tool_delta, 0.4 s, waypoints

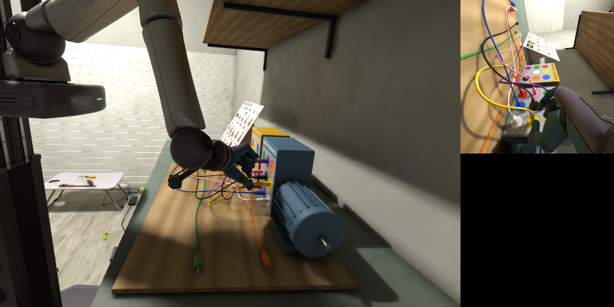R 72 226 585, 73 65 21, -3 -27 96, 10, tips 17 30 107, 18 65 108, 6 43 74, -10 41 65, -22 39 59. Base. Camera 1154, 2 26 97, 100 -6 0

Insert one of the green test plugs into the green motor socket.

R521430448550487531501t500500501i499500500m500500500r500499501l500500501 B500500500
